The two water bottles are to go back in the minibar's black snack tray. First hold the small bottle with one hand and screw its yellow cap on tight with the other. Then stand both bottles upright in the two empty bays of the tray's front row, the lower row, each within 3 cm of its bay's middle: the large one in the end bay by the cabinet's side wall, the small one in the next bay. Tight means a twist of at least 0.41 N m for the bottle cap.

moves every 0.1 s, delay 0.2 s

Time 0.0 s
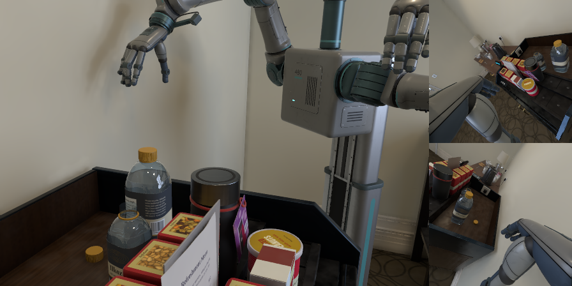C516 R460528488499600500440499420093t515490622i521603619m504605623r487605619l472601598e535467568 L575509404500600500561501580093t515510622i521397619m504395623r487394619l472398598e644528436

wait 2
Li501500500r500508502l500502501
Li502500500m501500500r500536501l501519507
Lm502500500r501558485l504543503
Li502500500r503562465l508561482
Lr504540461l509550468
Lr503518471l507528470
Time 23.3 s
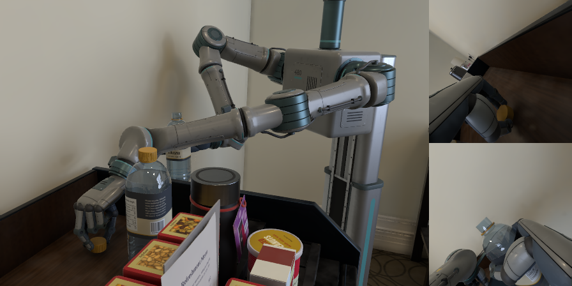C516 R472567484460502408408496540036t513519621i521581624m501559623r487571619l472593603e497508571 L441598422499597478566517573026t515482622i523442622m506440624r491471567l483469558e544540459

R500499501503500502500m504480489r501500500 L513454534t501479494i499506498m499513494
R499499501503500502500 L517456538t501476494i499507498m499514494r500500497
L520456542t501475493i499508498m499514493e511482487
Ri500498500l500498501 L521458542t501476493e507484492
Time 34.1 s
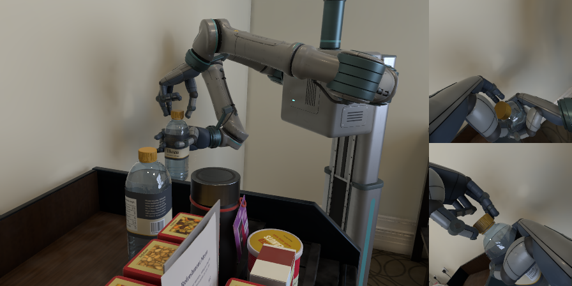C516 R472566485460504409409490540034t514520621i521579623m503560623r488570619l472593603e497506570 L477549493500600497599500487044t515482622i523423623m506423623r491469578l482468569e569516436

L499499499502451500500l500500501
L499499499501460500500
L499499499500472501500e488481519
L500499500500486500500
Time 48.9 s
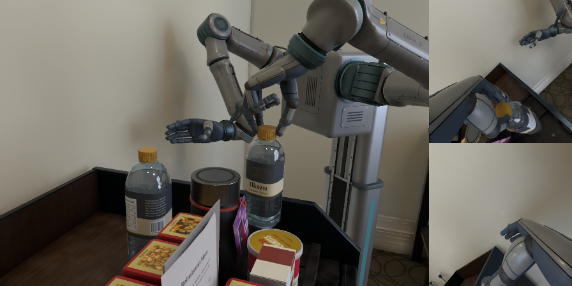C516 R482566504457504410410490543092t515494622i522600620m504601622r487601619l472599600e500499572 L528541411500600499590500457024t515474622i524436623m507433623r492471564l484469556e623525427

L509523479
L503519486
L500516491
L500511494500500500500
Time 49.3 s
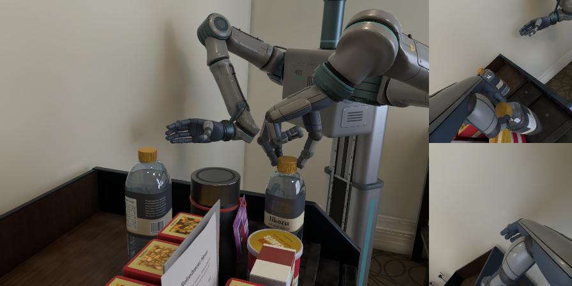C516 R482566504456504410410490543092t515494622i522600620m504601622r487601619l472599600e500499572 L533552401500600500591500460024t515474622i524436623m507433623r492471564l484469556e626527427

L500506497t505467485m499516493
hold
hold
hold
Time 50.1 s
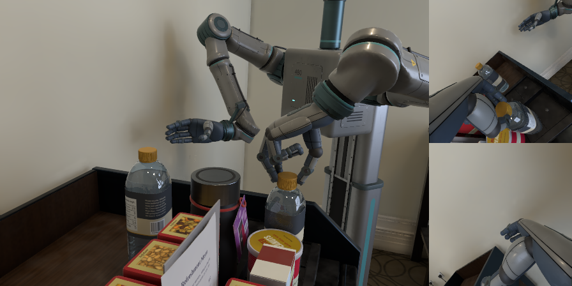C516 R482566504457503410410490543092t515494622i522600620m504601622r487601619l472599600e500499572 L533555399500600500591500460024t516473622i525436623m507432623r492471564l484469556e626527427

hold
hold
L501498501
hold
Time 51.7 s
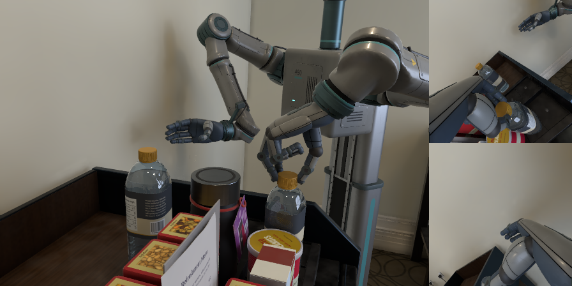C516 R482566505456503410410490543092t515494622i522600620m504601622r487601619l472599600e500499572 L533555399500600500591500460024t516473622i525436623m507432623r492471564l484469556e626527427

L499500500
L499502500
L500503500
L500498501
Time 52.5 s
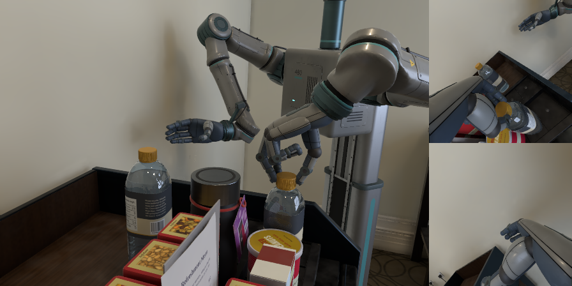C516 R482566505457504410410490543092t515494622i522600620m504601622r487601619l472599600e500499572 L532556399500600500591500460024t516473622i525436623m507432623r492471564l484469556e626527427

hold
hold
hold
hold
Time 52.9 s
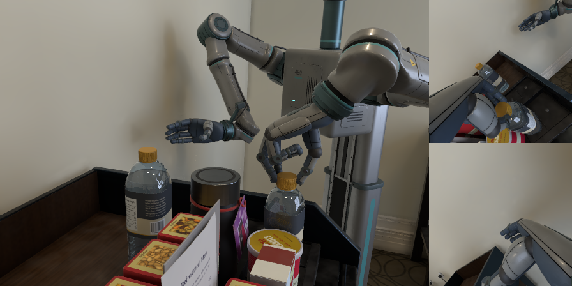C516 R482566505456503410410490543092t515494622i522600620m504601622r487601619l472599600e500499572 L532556399500600500591500460024t516473622i525436623m507432623r492471564l484469556e626527427

hold
hold
hold
hold
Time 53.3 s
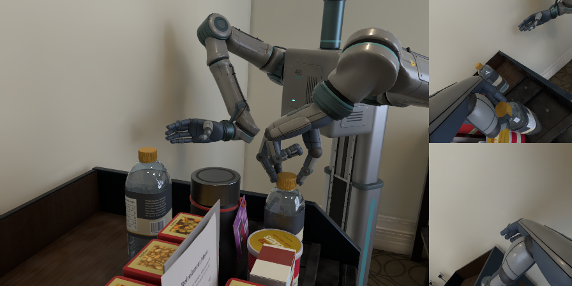C516 R482566505456503410410490543092t515494622i522600620m504601622r487601619l472599600e500499572 L532556399500600500591500460024t516473622i525436623m507432623r492471564l484469556e626527427

hold
hold
hold
hold
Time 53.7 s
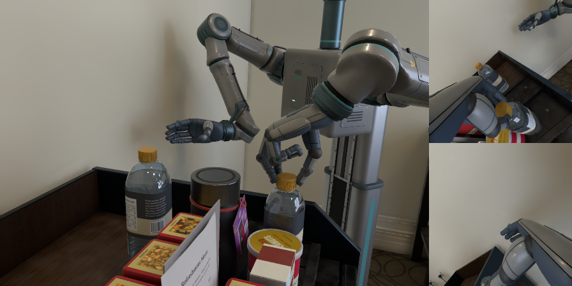C516 R482566505456503410410490543092t515494622i522600620m504601622r487601619l472599600e500499572 L532556399500600500591500460024t516473622i525436623m507432623r492471564l484469556e626527427

hold
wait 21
Li496518494m499517493
hold
hold
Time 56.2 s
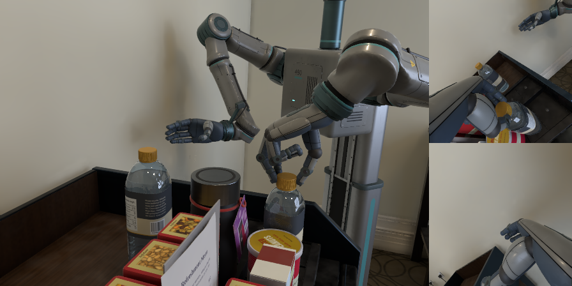C516 R482566505456503410410490543092t515494622i522600620m504601622r487601619l472599600e500499572 L532556399500600500591500460024t516473622i525436623m507432623r492471564l484469556e626527427

hold
hold
hold
hold
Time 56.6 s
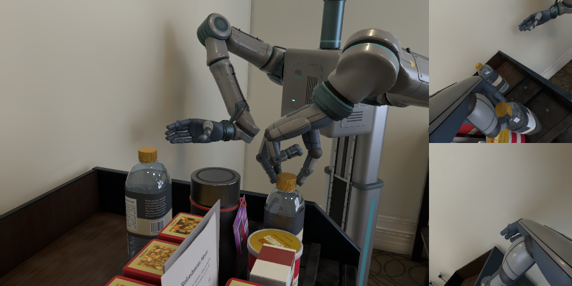C516 R482566505456503410410490543092t515494622i522600620m504601622r487601619l472599600e500499572 L532556399500600500591500460024t516473622i523435623m506432623r492471564l484469556e626527427

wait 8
Lt503468486
hold
hold
hold
hold
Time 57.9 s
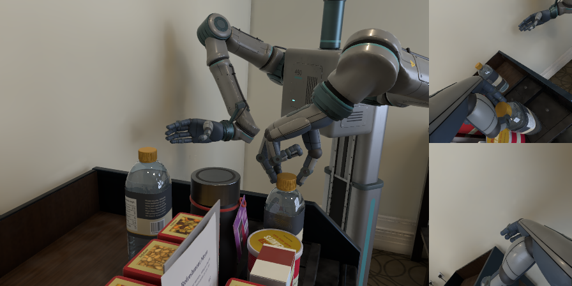C516 R482566505456503410410490543092t515494622i522600620m504601622r487601619l472599600e500499572 L532556399500600500591500460024t515473622i523435623m506432623r492471564l484469556e626527427

hold
hold
hold
hold
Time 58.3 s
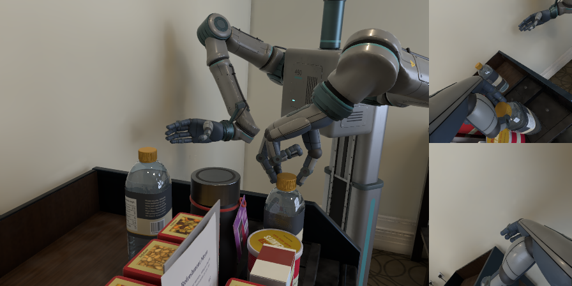C516 R482566505456503410410490543092t515494622i522600620m504601622r487601619l472599600e500499572 L532556399500600500591500460024t515473622i523435623m506432623r492471564l484469556e626527427

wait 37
L500498499
L501498497
L501500498
L501501499
L500502500
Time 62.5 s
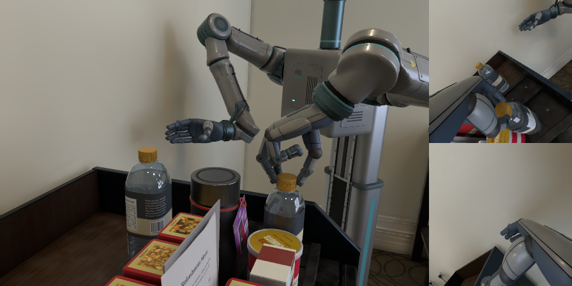C516 R482566505456503410410490543092t515494622i522600620m504601622r487601619l472599600e500499572 L532556398500600500592500460024t515473622i523435623m506432623r492471564l484469556e625527427

L500502501
L500498500
hold
hold
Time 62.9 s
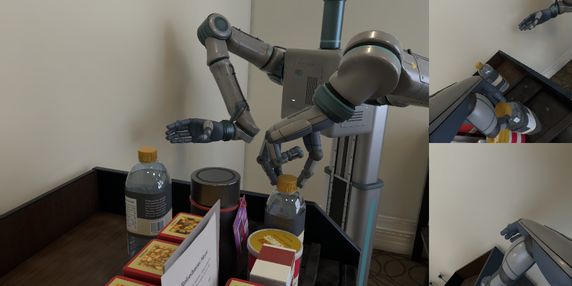C516 R482566505456503410410490543092t515494622i522600620m504601622r487601619l472599600e500499572 L533556398500600499591500460024t515473622i523436623m506432623r492471564l484469556e625527427

hold
Li498517495
L500499501
hold
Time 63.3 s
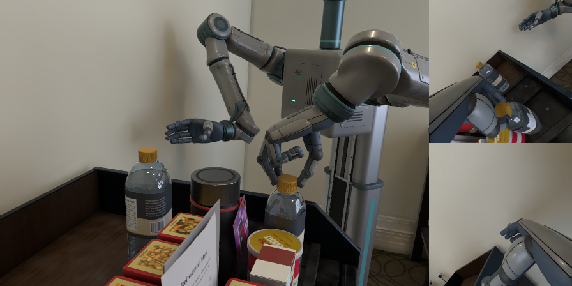C516 R482566505457503410410490543092t515494622i522600620m504601622r487601619l472599600e500499572 L532556398500600500591500460024t515473622i523436623m506432623r492471564l484469556e625527427

hold
hold
hold
hold
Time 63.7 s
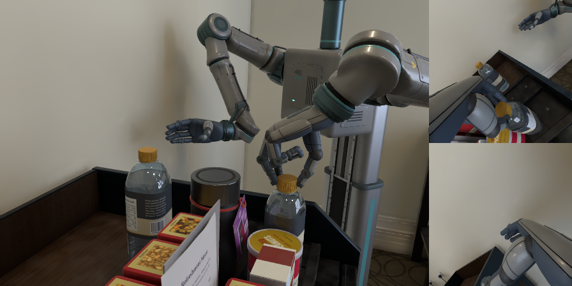C516 R482566505456503410410490543092t515494622i522600620m504601622r487601619l472599600e500499572 L532556398500600500591500460024t515473622i525436623m506432623r492471564l484469556e625527427

hold
hold
hold
hold
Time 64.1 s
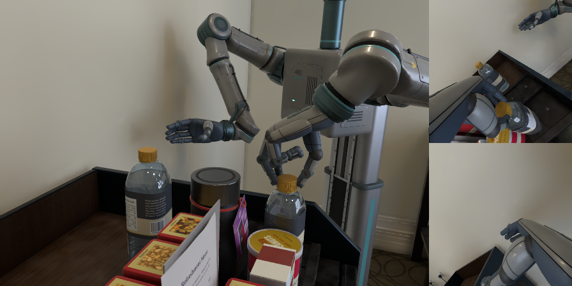C516 R482566505456503410410490543092t515494622i522600620m504601622r487601619l472599600e500499572 L532556398500600500591500460024t515473622i525436623m506432623r492471564l484469556e625527427

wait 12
Lt504468485i496518494
hold
hold
hold
hold
hold
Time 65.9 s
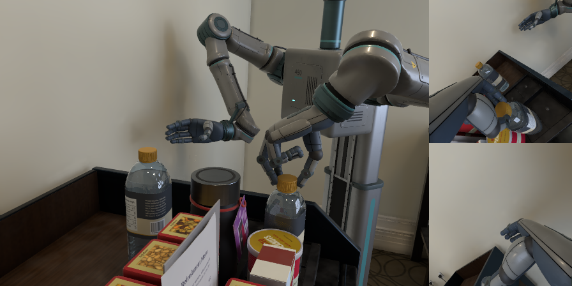C516 R482566505456503410410490543092t515494622i522600620m504601622r487601619l472599600e500499572 L532556398500600500591500460024t515473622i524436623m506432623r492471564l484469556e625527427

hold
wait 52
L500500500t504475490i497513496m500514494
L500500500500499500500t501491498i499504499m500505499r500500499
Lt500501500i500499500m500499500r500501500
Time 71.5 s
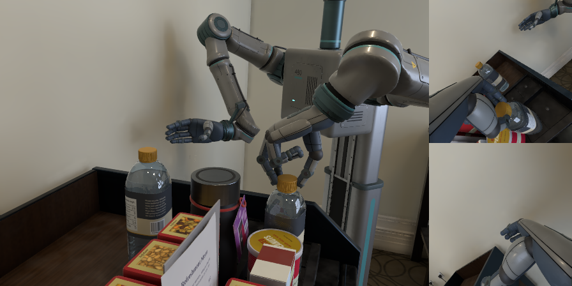C516 R482566505456503410410490543092t515494622i522600620m504601622r487601619l472599600e500499572 L532556398500600500591500460024t515473622i524436623m506432623r492471564l484469556e625527427

Lt500503500i500497500m500497500r499500500
Lt500504500i500496500m500495500r500500499
L500499500t500512499i500486500m500486499r499499505l500500502
L500492500t500511500i500486500m500489500r500499506l499500508
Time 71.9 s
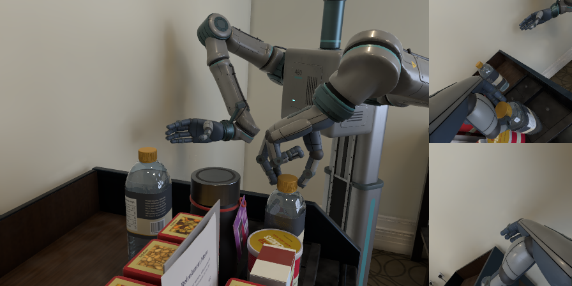C516 R482566505456503410410490543092t515494622i522600620m504601622r487601619l472599600e500499572 L532556398500600500592500460031t515477622i524432623m506429623r492472565l484469556e625527427

L499484501t500507500i500490500m500494500l499500507
L493475502500497500500t500501500i500497500r499498506l499499510
L483468505500493500500r499498505
L466473509500485499500t500499500i500501500r499498504
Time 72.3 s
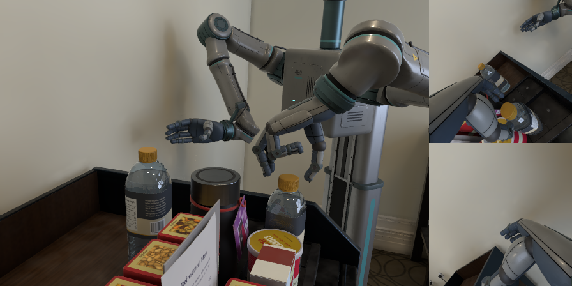C516 R482566505456503410410490543092t515494622i522600620m504601622r487601619l472599600e500499572 L530548398499600500593500463051t515486622i524419623m506420623r492470573l482469565e624526427

L451480513500478499500r500499503
L442487516500476500500l500499502
L440493517499478501500l500499502
L439495518499480501500r500500501l500499502
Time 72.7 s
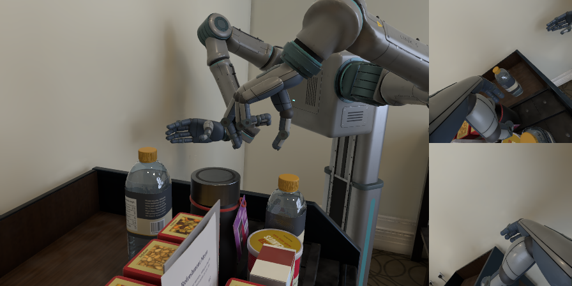C516 R482566505456503410410490543092t515494622i522600620m504601622r487601619l472599600e500499572 L510540404501600500600499493051t515485622i524420623m506420623r491468577l482468569e612522425

L441496518499482500500e455490504
L446497516499485501500e454492506
L452498514500487501500
L464498510500490501500
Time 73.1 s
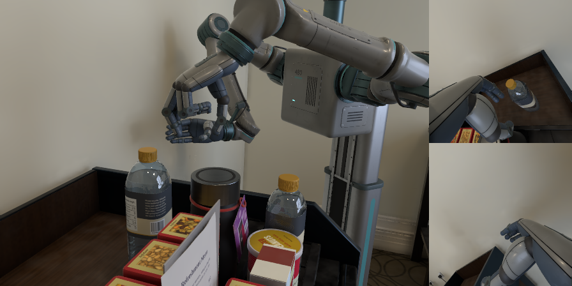C516 R482566505456503410410490543092t515494622i522600620m504601622r487601619l472599600e500499572 L488538411501600500599499515050t515485622i524420623m506420623r491468578l482468570e593517427

L476499507499494501500
L488500503499497501500
L497500501
hold
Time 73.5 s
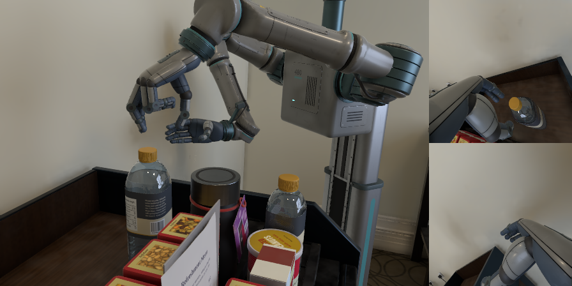C516 R482566505456503410410490543092t515494622i522600620m504601622r487601619l472599600e500499572 L476537414500600500597500526050t515485622i524420623m506420623r491468578l482468570e583514430

L501501500500500500500
hold
hold
hold
hold
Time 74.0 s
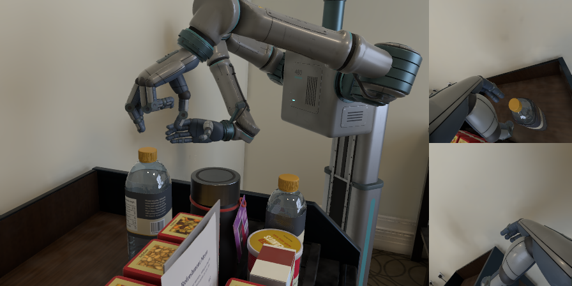C516 R482566505456503410410490543092t515494622i522600620m504601622r487601619l472599600e500499572 L477538414500600500597500526050t515485622i524420623m506420623r491468578l482468570e583515430

L500500499
L500501498
hold
hold
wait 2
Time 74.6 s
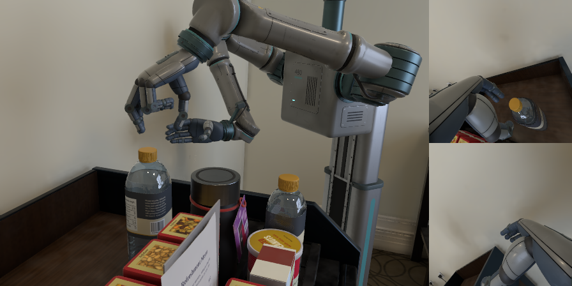C516 R482566505456503410410490543092t515494622i522600620m504601622r487601619l472599600e500499572 L477538414500600500597500526050t515485622i524420623m506420623r491468578l482468570e583515430

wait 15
L496504502
L492510504
L488518505
L486523506
L489524505
L494522503
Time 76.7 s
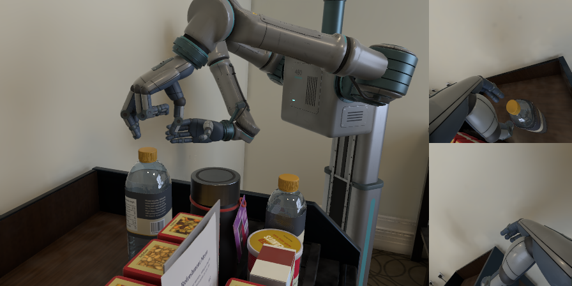C516 R482566505456503410410490543092t515494622i522600620m504601622r487601619l472599600e500499572 L473543415500600500597500526050t515485622i524420623m506420623r491468578l482468570e580516430

L497518501e499508499
L499512500e500507499
L500507500e501505499
hold
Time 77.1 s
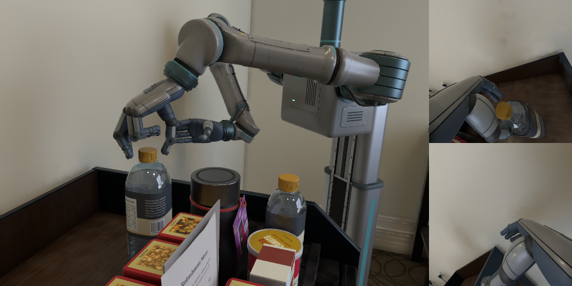C516 R482566505456503410410490543092t515494622i522600620m504601622r487601619l472599600e500499572 L470552417500600500597500526050t515485622i524420623m506420623r491468578l482468570e579519430

hold
hold
hold
hold
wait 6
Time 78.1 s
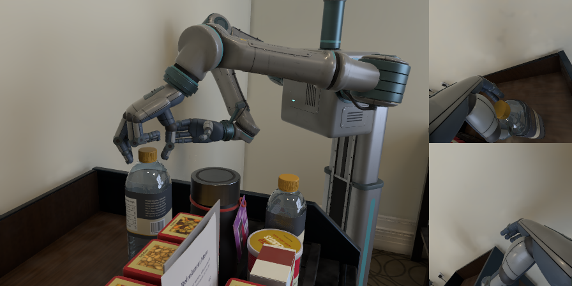C516 R482566505456503410410490543092t515494622i522600620m504601622r487601619l472599600e500499572 L470553417500600500597500526050t515485622i524420623m506420623r491468578l482468570e579520430

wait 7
Lt500496500i500505500m500505500
hold
Li500505500m500505500
Lt500498500i500505500m500505500
Li500505500m500505500
Lt500503500i500505500m500505500
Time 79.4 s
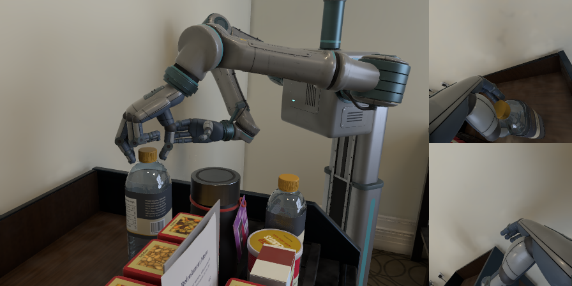C516 R482566505456503410410490543092t515494622i522600620m504601622r487601619l472599600e500499572 L470553417500600500597500526041t515482622i524426623m506426623r491468578l482468570e579520430

Li500505500m500505500
Li500505500m500505500
Li500505500m500505500
Li500505500m500501500
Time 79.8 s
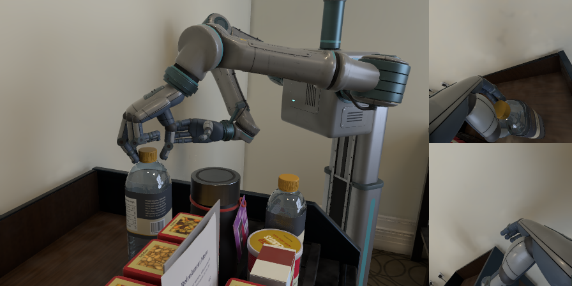C516 R482566505456503410410490543092t515494622i522600620m504601622r487601619l472599600e500499572 L470553416500600500597500526037t515484622i524433623m506432623r491468578l482468570e579520430

Li500505499
Lt500494499i499503499m500504498r500501499
Lt501483497i498507498m500510497r500501496l501500498
Lt502472492i498513496m499515494l502501496
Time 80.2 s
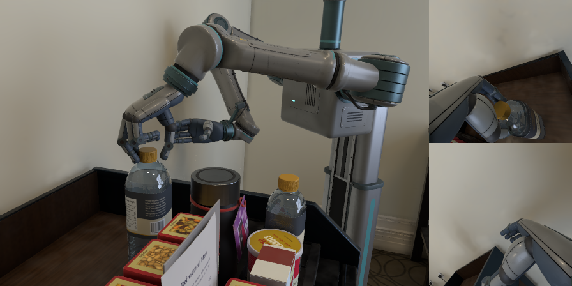C516 R482566505456503410410490543092t515494622i522600620m504601622r487601619l472599600e500499572 L470553416500600500597500526035t515484622i524435623m506433623r491468578l482468570e579520430

Lt503469489i498516495m499517493r500501496
Li498516495r500501496l502500496
Lt503470489i497518495m500519492r500501496l502500496
Lr500501496
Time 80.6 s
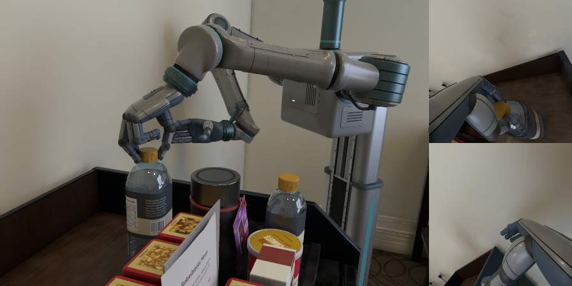C516 R482566505456503410410490543092t515494622i522600620m504601622r487601619l472599600e500499572 L470553417500600500597500526025t515476621i524438622m505435622r492470574l483469566e579520430

L501500500r500501496l501501496
Lt502477492i498512496m499515494r500501496l500501496
Lt502475492i498513497r500501496
Lt503472490i497514496m498517493r500501496l500500497
